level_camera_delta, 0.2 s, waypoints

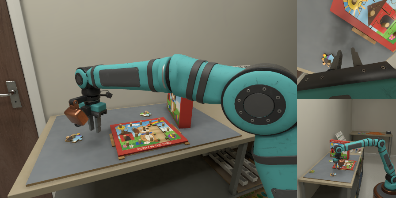R -229 338 611, 0 100 0, 89 0 -46, 28. Camera 400, 0 31 95, 100 -1 0

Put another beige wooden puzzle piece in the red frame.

R435501498500497501500
